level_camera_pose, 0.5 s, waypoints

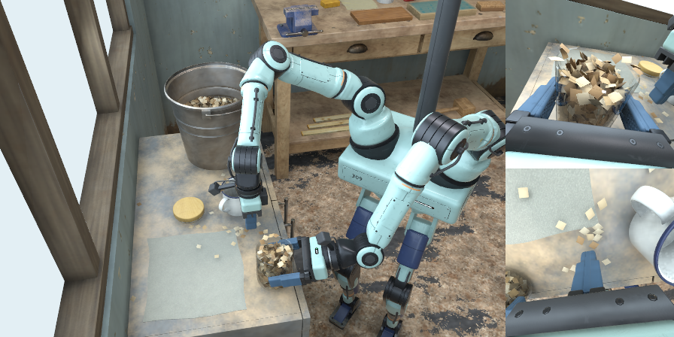R -32 912 851, 1 100 0, -16 0 99, 0. L 25 885 693, -98 22 2, 2 -2 100, 90. Camera 1748, -2 64 77, 100 3 0
R492728463501600500484500599000 L506721423402522502502498600090

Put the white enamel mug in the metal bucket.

R493727460500600500506500600002 L525717430402521502502498600080
